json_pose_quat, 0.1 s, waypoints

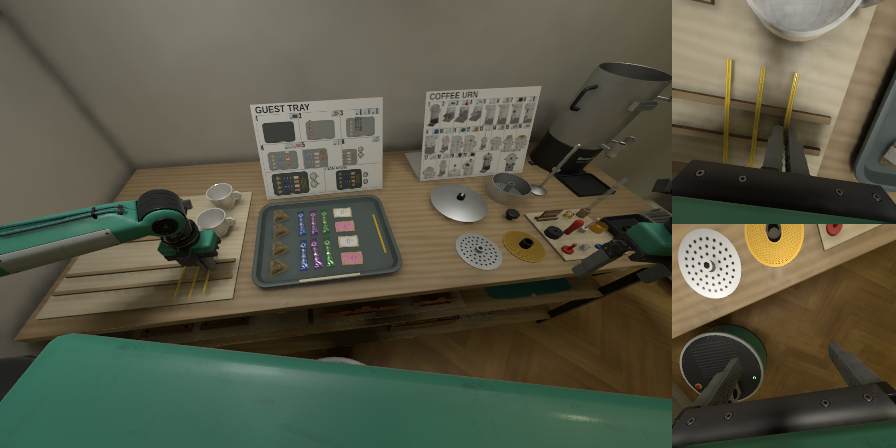R 379 -505 172, -1 0 -100, 0 -100 0, 110. L 389 370 34, 0 0 -100, 21 -98 0, 5. Base. Camera 129 7 563, 63 6 -77, 9 -100 0
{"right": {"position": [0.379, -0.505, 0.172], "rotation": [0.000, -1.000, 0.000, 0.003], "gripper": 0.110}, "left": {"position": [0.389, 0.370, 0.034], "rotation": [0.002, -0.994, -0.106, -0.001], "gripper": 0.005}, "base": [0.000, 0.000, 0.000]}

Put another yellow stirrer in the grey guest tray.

{"right": {"position": [0.379, -0.506, 0.172], "rotation": [0.000, -1.000, 0.000, 0.001]}, "left": {"position": [0.394, 0.359, 0.053], "rotation": [0.002, -0.994, -0.106, 0.002], "gripper": 0.000}}
